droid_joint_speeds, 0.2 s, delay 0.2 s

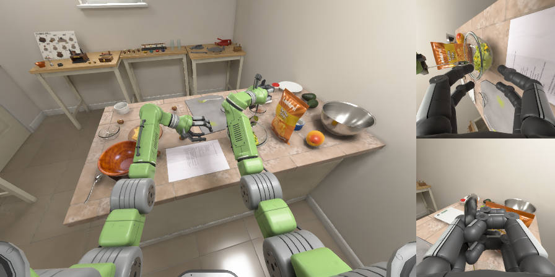R joints -11 30 42 47 -46 -78 162, 781 -281 299, 67 -73 -12, -73 -68 10, 0, tips 20 23 118, 18 -13 83, -18 -17 84, -18 16 115. L joints 2 20 57 32 93 -112 -33, 658 11 150, 18 -83 -53, -11 52 -85, 42, tips 19 29 147, 18 -29 147, -18 -29 147, -18 29 147. Torso joints 707. Base. Head 0 45. Camera 115 1 647, 71 0 -71, 0 -100 0

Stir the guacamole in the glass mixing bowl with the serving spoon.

[-0.03, 0.01, -0.18, -0.08, 0.01, -0.02, 0.28, 1.00, 0.000, 0.000, 0.000, 0.000, 0.000, 0.000, 0.000, 0.000, 0.000, 0.000, 0.000, 0.000, -0.01, -0.01, 0.01, 0.01, -0.01, 0.00, 0.00, 0.67, 0.000, 0.000, 0.000, 0.000, 0.000, 0.000, 0.000, 0.000, 0.000, 0.000, 0.000, 0.000, 0.000, 0.000, 0.000, 0.00, 0.00, 0.00]
